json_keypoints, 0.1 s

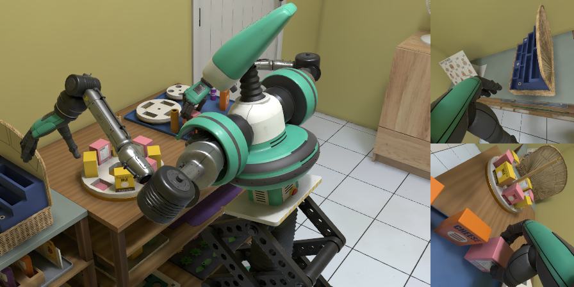R 503 -231 858, 34 -3 -94, 8 100 0, 38, tips 15 20 124, 23 73 125, 7 73 125, -9 40 61, -21 39 55. L 360 490 1088, -1 0 -100, -81 -59 1, 96, tips 15 12 123, 21 -106 124, 4 -106 125, -13 -107 122, -28 -104 102. Base. Camera -585 1079 1753, 51 -69 -52, -80 -60 2
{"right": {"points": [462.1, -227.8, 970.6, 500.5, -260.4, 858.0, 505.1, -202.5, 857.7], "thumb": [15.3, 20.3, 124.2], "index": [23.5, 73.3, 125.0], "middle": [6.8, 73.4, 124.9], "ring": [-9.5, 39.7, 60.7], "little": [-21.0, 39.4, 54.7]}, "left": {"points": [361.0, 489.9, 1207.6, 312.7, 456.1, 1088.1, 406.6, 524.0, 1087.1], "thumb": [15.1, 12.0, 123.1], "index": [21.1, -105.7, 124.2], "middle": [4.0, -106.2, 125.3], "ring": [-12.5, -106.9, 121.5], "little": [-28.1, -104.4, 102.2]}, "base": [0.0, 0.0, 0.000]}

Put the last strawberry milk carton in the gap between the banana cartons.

{"right": {"points": [460.3, -223.5, 1018.8, 499.4, -248.8, 906.0, 502.8, -205.5, 905.9], "thumb": [16.2, 36.8, 120.6], "index": [22.5, 64.4, 123.3], "middle": [6.4, 64.4, 122.2], "ring": [-9.5, 40.3, 58.0], "little": [-20.9, 39.9, 53.0]}, "left": {"points": [360.7, 490.1, 1207.5, 312.4, 456.3, 1087.9, 406.4, 524.3, 1087.0]}, "base": [0.2, 0.0, 0.000]}
